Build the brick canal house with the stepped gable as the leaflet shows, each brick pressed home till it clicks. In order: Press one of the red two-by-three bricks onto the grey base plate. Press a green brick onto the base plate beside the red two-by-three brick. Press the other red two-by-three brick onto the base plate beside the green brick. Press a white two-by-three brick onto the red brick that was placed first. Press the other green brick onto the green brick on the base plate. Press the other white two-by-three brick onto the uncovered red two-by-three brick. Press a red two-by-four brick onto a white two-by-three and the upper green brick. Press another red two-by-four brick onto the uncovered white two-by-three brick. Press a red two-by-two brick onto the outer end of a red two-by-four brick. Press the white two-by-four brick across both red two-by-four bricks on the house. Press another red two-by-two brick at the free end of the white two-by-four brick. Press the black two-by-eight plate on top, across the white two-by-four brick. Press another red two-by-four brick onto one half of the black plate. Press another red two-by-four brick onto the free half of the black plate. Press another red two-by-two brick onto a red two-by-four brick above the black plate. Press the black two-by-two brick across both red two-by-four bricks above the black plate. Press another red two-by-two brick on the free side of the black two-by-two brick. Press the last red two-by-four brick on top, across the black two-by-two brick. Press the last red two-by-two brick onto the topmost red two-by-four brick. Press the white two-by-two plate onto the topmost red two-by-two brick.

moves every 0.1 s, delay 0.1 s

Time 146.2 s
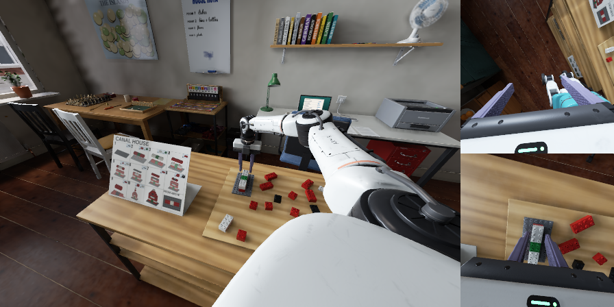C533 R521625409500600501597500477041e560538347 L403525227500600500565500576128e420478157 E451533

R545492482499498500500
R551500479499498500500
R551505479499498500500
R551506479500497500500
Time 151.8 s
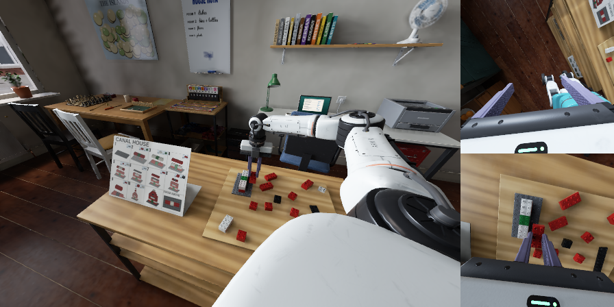C533 R525620391500600500598500479024e578537341 L403526227500600500565500576128e420479157 E451533

R481510503
R494515501500501501500
R500511500
hold
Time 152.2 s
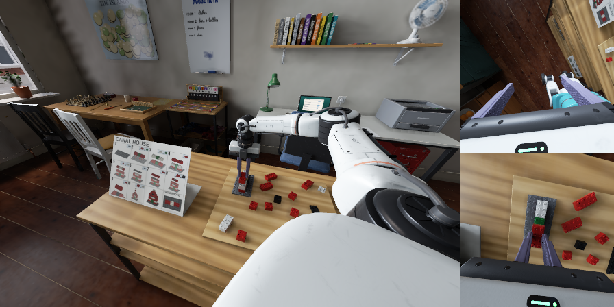C533 R515623393500600500597500476024e570538344 L403526227500600500565500576128e420479157 E451533

R500500500
hold
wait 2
R501500499
hold
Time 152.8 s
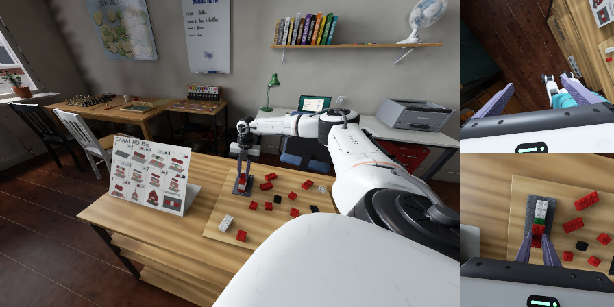C533 R515624393500600500597500476024e570538344 L403526227500600500565500576128e420478157 E451533

hold
hold
R500502501
R500503501
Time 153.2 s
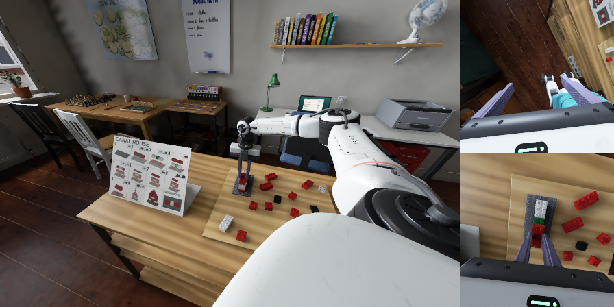C533 R516624393500600500597500476024e570538344 L403526227500600500565500576128e420479157 E451533

R500504500
R500504500
R500503500
R500503500
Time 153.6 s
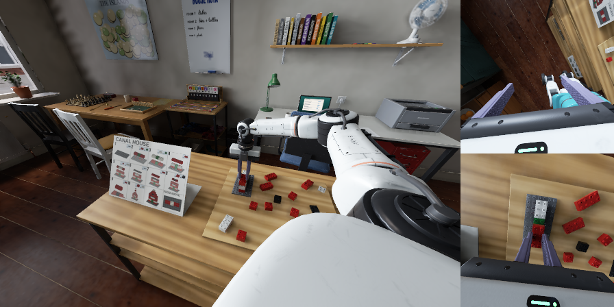C533 R516626393500600500597500476024e569538344 L403526227500600500565500576128e420479157 E451533

R500504500
R500504500
R500506500
R500510500
